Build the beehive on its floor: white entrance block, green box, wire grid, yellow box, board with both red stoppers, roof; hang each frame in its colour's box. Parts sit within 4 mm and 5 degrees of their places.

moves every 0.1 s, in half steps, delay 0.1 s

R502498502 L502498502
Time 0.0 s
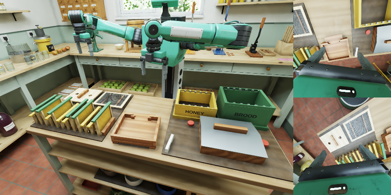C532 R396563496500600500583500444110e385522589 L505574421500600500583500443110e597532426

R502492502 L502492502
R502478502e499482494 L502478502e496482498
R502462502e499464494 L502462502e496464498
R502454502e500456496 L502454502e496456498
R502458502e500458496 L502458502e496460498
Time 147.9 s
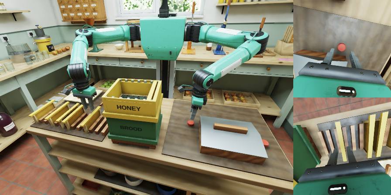C532 R416616415500600499404500527030e397539505 L556627408490599503527500596052e638545452

hold
hold
R500512502
R500528502
R500542504
R500546504
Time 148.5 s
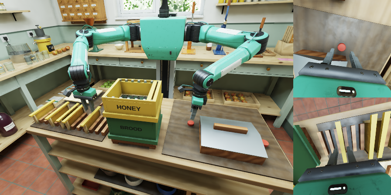C532 R416620415500600499404500527030e398542504 L556627408490599503527500596052e638545452

R500538502
R500526502
R500514502
hold
hold
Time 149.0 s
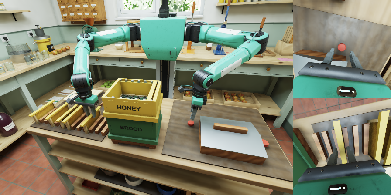C532 R416629415500600499404500527030e399546503 L556627408490599503527500596052e638545452

R500496504500500500470
hold
hold
R500498502
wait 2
R500482502
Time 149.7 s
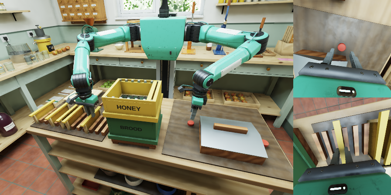C532 R416629415500600499404500527017e399546503 L556627408490599503527500596052e638545452

R500462502
R500432502e500464500 Le494500497
R504406502
R514394499
R524396496
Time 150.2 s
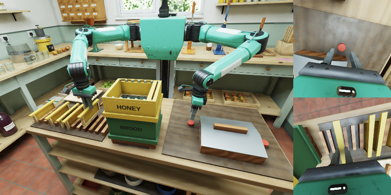C532 R417609414500600499404500527017e397535505 L556627408490599503527500596052e638545452

R537400491502498500500
R549404488
R555408485500498500500
R557410485500496500500
R559410485
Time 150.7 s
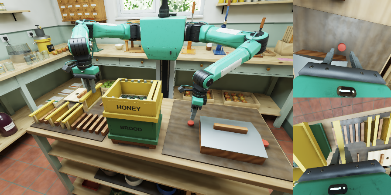C532 R431583410500600500403500525017e404523501 L556627408490599503527500596052e638545452

R559412483500498500500
R559410483
R557414485500498500500e554460475
R551428488500496500500
R545448488
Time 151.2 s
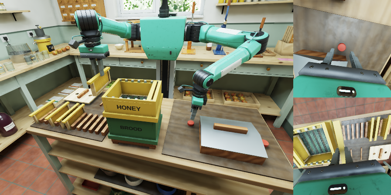C532 R446560405500600500402500522017e416512495 L556627408490599503527500596052e638545452

R555474485500498500500
R565490483498496500500
R555498485 L500498502
R537498491
R518498498
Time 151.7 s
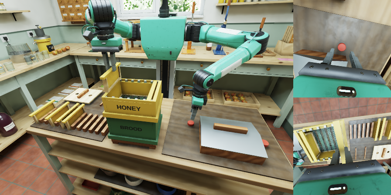C532 R461557401500600500402500520017e427511489 L556627408490599503527500596052e638545452

R506498501
hold
R498500504
hold
hold
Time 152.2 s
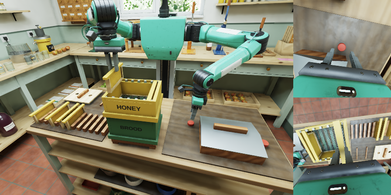C532 R462557401500600499402500520017e428511488 L556627408490599503527500596052e638545452

hold
hold
R496498504
hold
R496498504
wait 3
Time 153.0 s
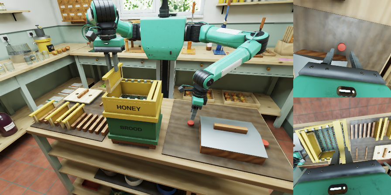C532 R461557401500600499402500520017e428511489 L556627408490599503527500596052e638545452

R501508508
R503522512
R501542512
R499560508
R498564504
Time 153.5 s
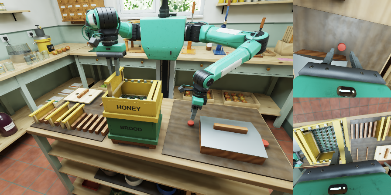C532 R462567402500600499402500520017e424515489 L556627408490599503527500596052e638545452

R500558502
R500540502
R498522504
R498508504
R498502504
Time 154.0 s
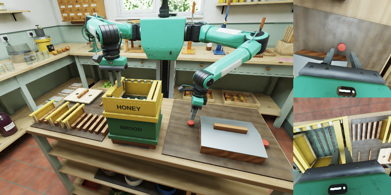C532 R462577402500600499402500520017e423520488 L556627408490599503527500596052e638545452

hold
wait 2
R500498504500500500510
R500498504500500500505
hold
hold
